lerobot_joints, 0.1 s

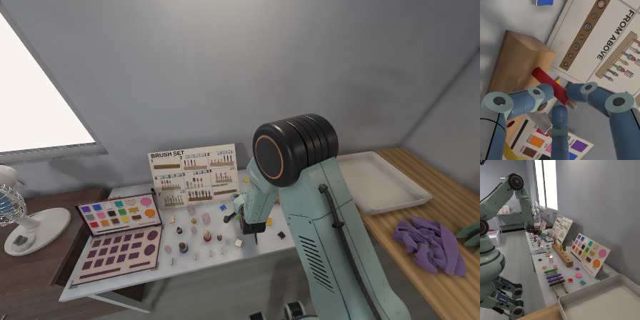R joints -17 34 133 19 -50 -3, 502 104 80, 81 0 -59, 59 -3 81, 18, tips 0 -17 147, 14 9 147, -15 8 147. Torso joints 255. Base. Camera 56 193 730, 73 -15 -67, -20 -98 0
{"j1.pos": -16.9, "j2.pos": 33.8, "j3.pos": 133.0, "j4.pos": 19.3, "j5.pos": -50.1, "j6.pos": -2.8, "grip.pos": 12, "thumb_x.pos": 0.0, "thumb_y.pos": -16.5, "thumb_z.pos": 146.9, "index_x.pos": 14.4, "index_y.pos": 8.8, "index_z.pos": 146.8, "middle_x.pos": -14.9, "middle_y.pos": 8.4, "middle_z.pos": 146.7, "t1.pos": 255.0, "forward.pos": 0.0, "left.pos": 0.0, "turn_left.pos": 0.0}

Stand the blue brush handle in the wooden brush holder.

{"j1.pos": -16.9, "j2.pos": 33.4, "j3.pos": 133.5, "j4.pos": 19.3, "j5.pos": -50.1, "j6.pos": -2.8, "grip.pos": 13, "thumb_x.pos": 0.0, "thumb_y.pos": -16.9, "thumb_z.pos": 147.1, "index_x.pos": 14.8, "index_y.pos": 8.8, "index_z.pos": 146.9, "middle_x.pos": -15.3, "middle_y.pos": 8.5, "middle_z.pos": 146.7, "t1.pos": 255.0, "forward.pos": 0.0, "left.pos": 0.0, "turn_left.pos": 0.0}
